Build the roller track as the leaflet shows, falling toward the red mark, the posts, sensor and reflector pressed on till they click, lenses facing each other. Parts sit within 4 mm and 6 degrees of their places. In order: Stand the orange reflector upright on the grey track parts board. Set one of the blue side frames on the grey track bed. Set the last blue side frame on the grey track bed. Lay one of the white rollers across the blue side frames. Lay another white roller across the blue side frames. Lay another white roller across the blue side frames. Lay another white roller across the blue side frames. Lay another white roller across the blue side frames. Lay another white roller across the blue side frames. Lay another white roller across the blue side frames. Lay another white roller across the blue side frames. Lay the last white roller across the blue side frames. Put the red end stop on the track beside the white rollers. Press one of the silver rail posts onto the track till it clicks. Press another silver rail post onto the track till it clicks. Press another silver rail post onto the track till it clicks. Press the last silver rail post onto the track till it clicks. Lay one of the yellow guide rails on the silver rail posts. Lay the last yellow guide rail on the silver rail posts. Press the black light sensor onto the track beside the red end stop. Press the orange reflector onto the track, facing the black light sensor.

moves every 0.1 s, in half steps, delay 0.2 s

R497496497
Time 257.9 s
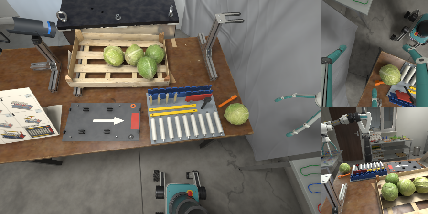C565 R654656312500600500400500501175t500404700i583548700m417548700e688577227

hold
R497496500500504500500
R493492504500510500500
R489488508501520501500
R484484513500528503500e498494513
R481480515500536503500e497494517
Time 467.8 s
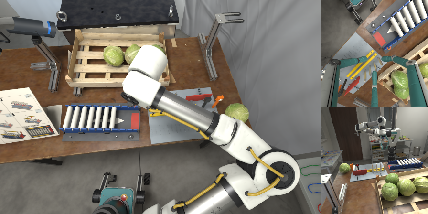C565 R494646323495599513469486594047t500470699i525515699m474515699e564593251

R608498496496548499500
R606496497496548499500
R606498497496548499500
R608498496496546499500
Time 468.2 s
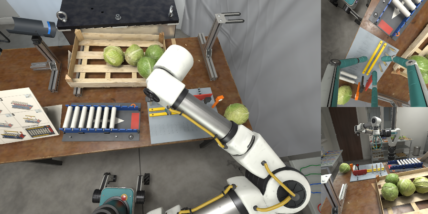C565 R511646322499599512492488599047t500470699i525515699m474515699e568595245

R608498496496546499500
R608496496497546500500e515514466
R608496496497548500500
R608500496497548500500
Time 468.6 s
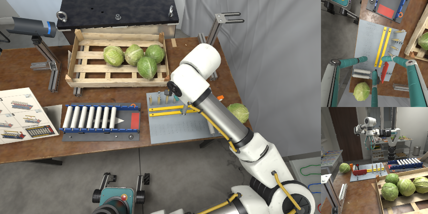C565 R532646322502600509523491597047t500470699i525515699m474515699e573600237

R608508496497548500500
R605520498497546500500
R600534497497546500500
R592548497497546500500
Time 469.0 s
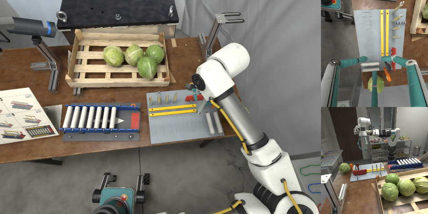C565 R551647321503600506550493587047t500470699i525515699m474515699e574603232

R585564495497548500500
R572576497497548500500
R561586496499546501500
R548594498499546501500
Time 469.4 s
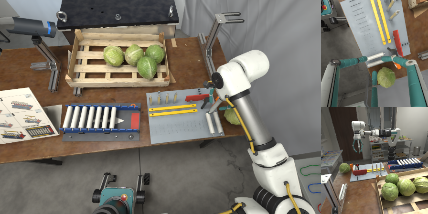C565 R565654321503600503569495572047t500470699i525515699m474515699e575606230

R538600496499546501500
R528602498499546501500e506516494
R523604497500546503500
R517602497501546501500
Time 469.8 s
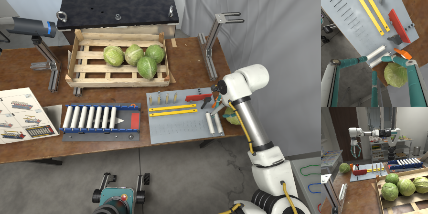C565 R576673321502600500588498548047t500470699i525515699m474515699e577612228

R511600497501546501500
R506590497501538501500
R501574496501526501500
R499552496501516501500
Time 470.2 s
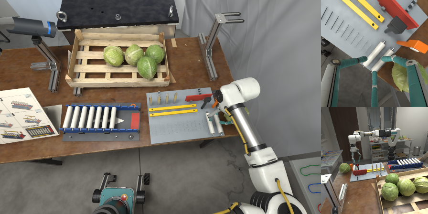C565 R579691321501600500598499522047t500470699i525515699m474515699e577614228

hold
R499508499
hold
hold
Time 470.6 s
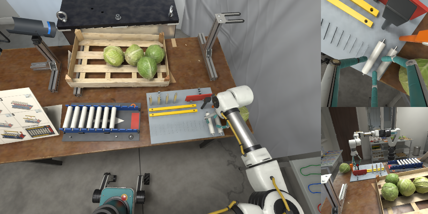C565 R579699320500600500599500513047t500470699i525515699m474515699e577616228

hold
R496502501
R494510503
R494522503
R497532500
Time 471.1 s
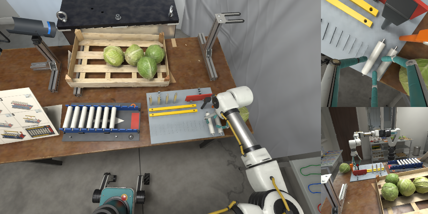C565 R579700321500600500599500513047t500470699i525515699m474515699e577616228

R497534497
R497530497
R497520497
hold
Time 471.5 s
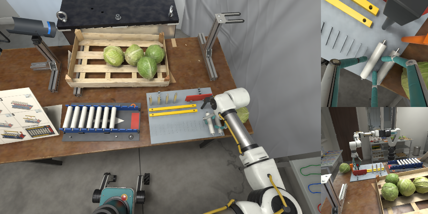C565 R579706321500600500599500513047t500470699i525515699m474515699e576617229

hold
Rt500502500i498499500m502498500
Rt500508500i493496500m507496500
Rt500511500i490494500m510494500
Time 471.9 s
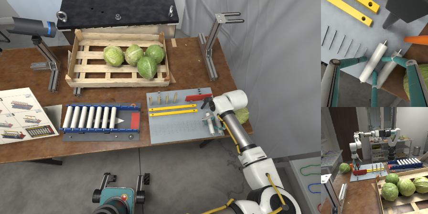C565 R579708321500600500599500513047t500470699i525515699m474515699e576617230

Rt500502500i497498500m503498500
Rt500505499i494496498m507495498
Rt500506498i493495497m508495497
Rt500508498i491494497m509494497
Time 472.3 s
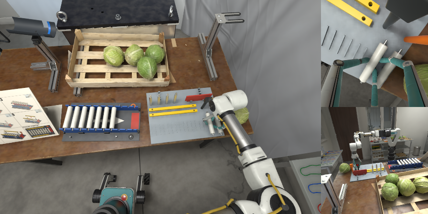C565 R579708321500600500599500513032t500476699i519512699m481512700e576617230

Rt500508498
hold
hold
hold
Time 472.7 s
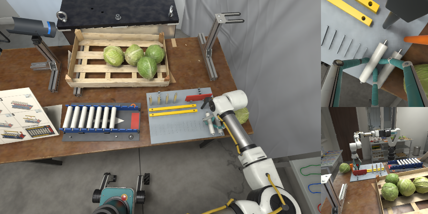C565 R579708321500600500599500513025t500478699i514511698m486511698e576617230

hold
R496494499
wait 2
R497484497
R497472497
R499462499
R499460499
R499460499e500488506
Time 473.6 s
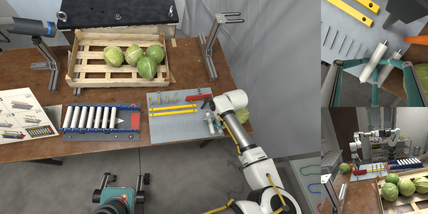C565 R578706321500600500599500513025t500478699i513511698m487511698e577617229

R499464499
R497474497
hold
hold
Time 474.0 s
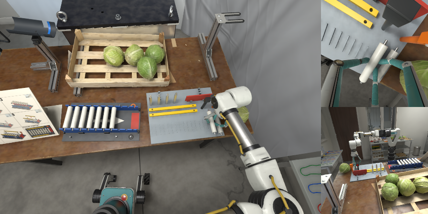C565 R579699321500600500599500513025t500478699i513511698m487511698e577615228

hold
R497476500500494500500
R496454499500488500500
R496434499500480497500
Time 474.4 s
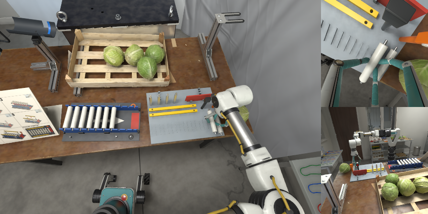C565 R578698321500600500599500513025t500478699i513511698m487511698e577615228

R494428497500474497500
R492426497500470497500
R490424498500468497500
R486420497500466497500
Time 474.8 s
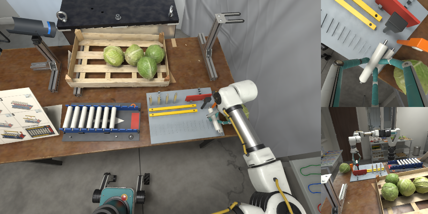C565 R578689321501600500597499525024t500478699i513511698m487511698e577614228

R482416498500464497500
R476410498500460497500
R470404498500456497500
R460402500503454497500
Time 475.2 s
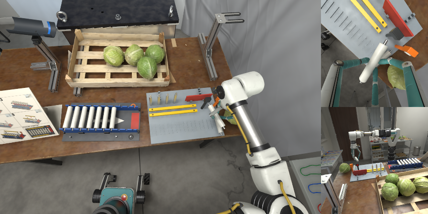C565 R576675321502600501590497544024t500478699i513511698m487511698e577612228

R451404498503454497500e493472510
R439410498503454497500
R428416498501454496500
R417430498500452497500
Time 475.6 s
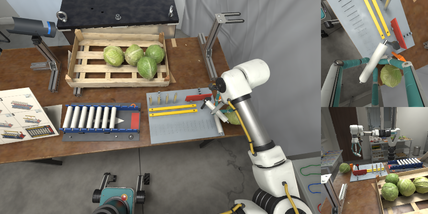C565 R570660321504600504575495566024t500478699i513511698m487511698e576609229

R411442498501452499500
R402458497501452499500
R397472497503454500500e491480517
R394484497503454500500
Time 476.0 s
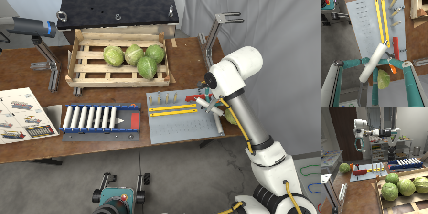C565 R556648322504600506553493584024t500478699i513511698m487511698e575604232

R393490499503454500500
R393494499504452499500
R393496499503452500500
R393496499504452501500
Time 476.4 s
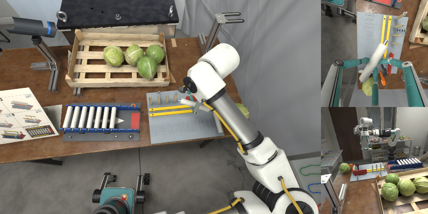C565 R538646322503600509528491595024t500478699i513511698m487511698e573601235

R394498497503454500500e486482528
R393498499504454501500e484482530
R393496499504452501500e483480531
R393498499504452501500
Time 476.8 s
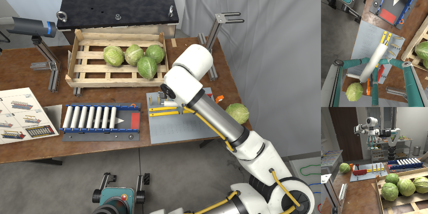C565 R520646322501599511500489599024t500478699i513511698m487511698e571598241

R395498499504452501500
R395498499504454501500
R394496500503454503500
R393496499503452503500e468482545
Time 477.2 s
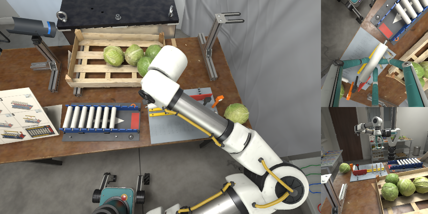C565 R502646323497599513473486595024t500478699i513511698m487511698e567594248

R393498499503452503500e467484546
R394500500503452503500e466484545
R395506499503454503500e463488548
R397518500503454503500
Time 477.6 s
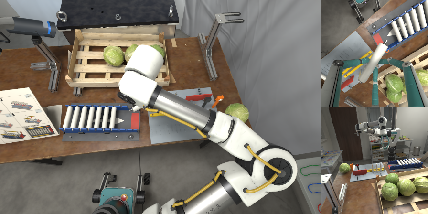C565 R481646323492599513445484582024t500478699i513511698m487511698e559590258

R400528500503452503500
R407544499503452503500
R415556499503452506500
R426568499503452506500
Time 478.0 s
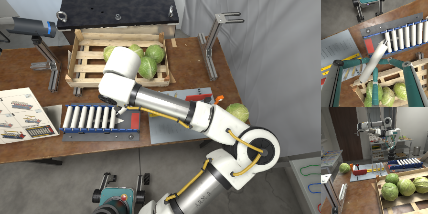C565 R466650323488598512427483566024t500478699i513511698m487511698e553588266

R438578499503454506500e483536534
R449588499501454504500
R458594500501454504500
R467598501501452504500
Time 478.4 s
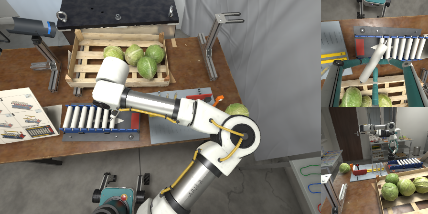C565 R453662323482598509412480543024t500478699i513511698m487511698e548593274

R475598500501452504500
R483596500501454504500
R489590500501460504500e497552511
R493578499503470503500e500542506
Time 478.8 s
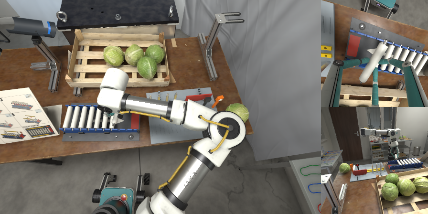C565 R448679323478598503404478516024t500478699i513511698m487511698e545602279

R496562499501480501500e503532503
R497538497501490501500
hold
hold
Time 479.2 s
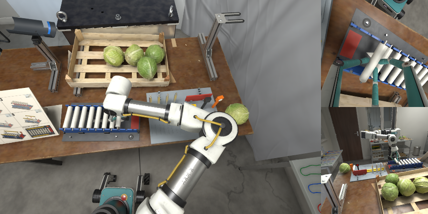C565 R447692323476597500403476499024t500478699i513511698m487511698e544610281

hold
hold
hold
R499498499
hold
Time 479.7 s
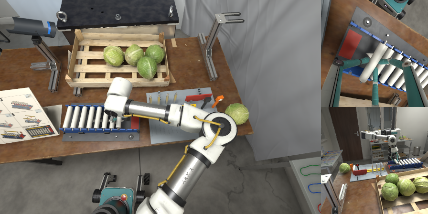C565 R447694323476597500403476499024t500478699i513511698m487511698e545611281

hold
R499502499
R499506501501498499500
R497514500
R497522500
R497526497
R499526499
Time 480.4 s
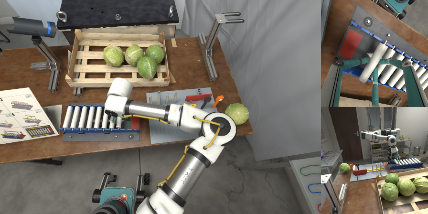C565 R447696324476597500403476498024t500478699i513511698m487511698e544613281

hold
R499508499
hold
hold
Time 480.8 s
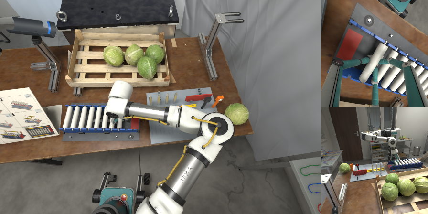C565 R447700324476597500403476498024t500478699i513511698m487511698e544614281

R500498497t500506499i497496499m503496499
Rt500502500i499499500m501499500
Rt500499500i501500500m499500500
Rt500498500i501500500m499500500
Rt500498500i502500500m498500500
Rt500497500i503501500m498501500
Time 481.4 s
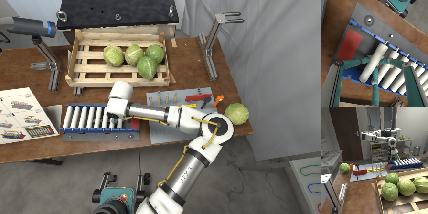C565 R447700324476597500403476498026t500477699i513512698m486512698e544615281

Rt500495500i507503500m493503500
Rt500497500i509502501m490503501
R499498499m493501501
R499494499
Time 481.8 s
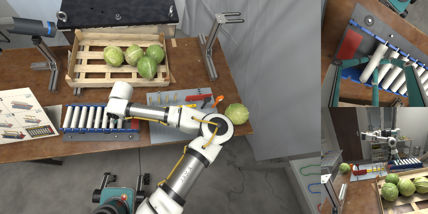C565 R447700324476597500403476498034t500473699i517513698m483513699e544615281

R499476499
R499456499500502500500t500498500i502500500m498501500
R503438497500508500500e507470490
R510432496500514500500t500499500e514464483
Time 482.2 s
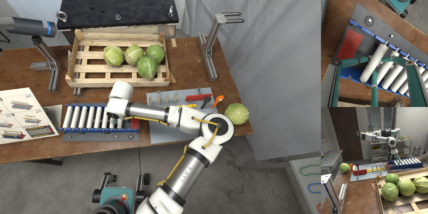C565 R447699324476597500403476498043t500472699i524515699m476514699e544614281

R525432497501526499500
R541436496500538497500
R557444495500544497500
R568454495499548499500
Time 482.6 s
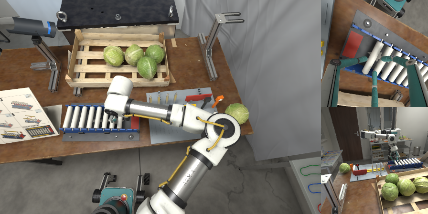C565 R450687324477597503403476508046t500470699i525515699m474515699e548607277

R575464494499548499500
R579472495497548497500
R581480494499548496500e543492444
R582486495499548496500
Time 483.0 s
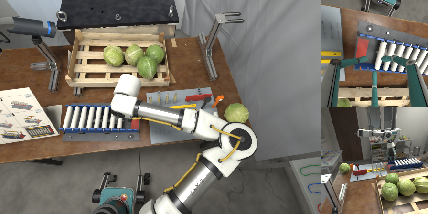C565 R462680324479597509409477534046t500470699i525515699m474515699e556605268

R582490495499548496500
R583494497497548497500
R583496497497548497500
R583496497497548497500
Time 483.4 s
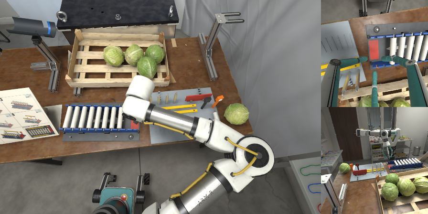C565 R477678323484598513422479559046t500470699i525515699m474515699e563605259

R582496495497548497500
R582498495497548497500
R583498497499550499500
R583498497497550497500e525510451
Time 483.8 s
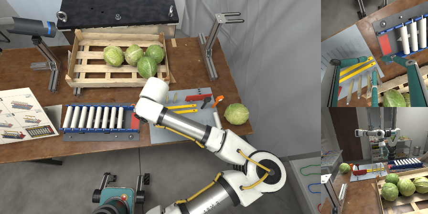C565 R492678323489598515442481579046t500470699i525515699m474515699e568607250

R583498497497548497500e520506455
R582496498497548497500
R583496497497548497500
R583496497499548499500
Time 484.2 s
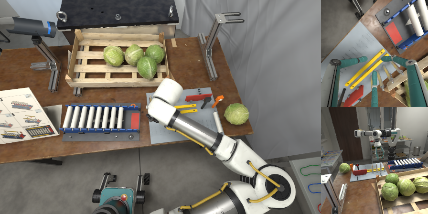C565 R505678323494598516464483591046t500470699i525515699m474515699e571609244

R583496497499548499500
R582498498499548499500
R583498497497550500500
R583498497497548500500
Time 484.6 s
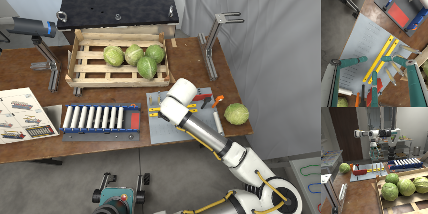C565 R520678323499599516491484598046t500470699i525515699m474515699e574611237

R583496497497548500500
R583496497496548499500e507502476
R583496500497550500500
R583496500499550499500
